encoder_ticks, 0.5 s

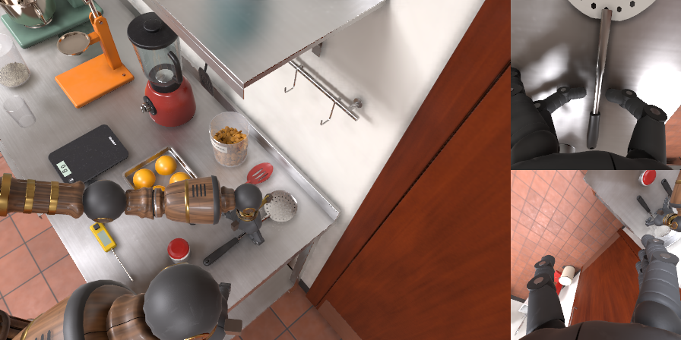R joints 109 -23 8 8 -115 -65, 665 39 503, 0 0 -100, 0 100 0, 126, tips 0 -75 145, 23 74 147, 0 74 147, -23 74 147. L joints 53 14 30 9 -84 123, 694 404 0, 0 0 -100, 71 -70 0, 26, tips 0 23 129, 23 -103 129, 0 -21 130, -23 -102 129. Torso joints 872. Camera 733 -36 1140, -3 50 -86, 99 10 3
3287,1785,2136,2140,740,1314,126,0,-75,145,23,74,147,0,74,147,-23,74,147,2652,2213,2387,2147,1095,3444,26,0,23,129,23,-103,129,0,-21,130,-23,-102,129,872

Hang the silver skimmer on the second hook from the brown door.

3287,1785,2135,2140,740,1314,126,0,-75,145,23,74,147,0,74,147,-23,74,147,2643,2214,2411,2149,1080,3446,14,0,17,129,23,-103,128,0,-13,130,-23,-102,129,872
